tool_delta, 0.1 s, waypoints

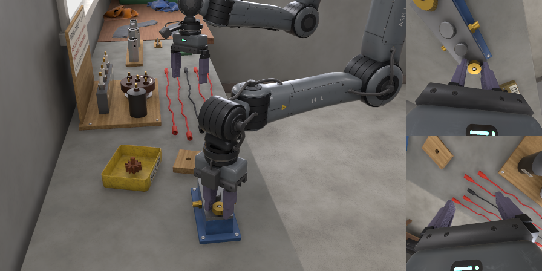R -39 435 1103, -3 99 -15, -78 7 62, 94. L 36 541 638, 0 100 0, 83 0 -56, 34. Base. Camera 1465, 0 50 87, 100 0 0

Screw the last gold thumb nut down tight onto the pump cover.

R500500500 L500500500500500445500 B500500500
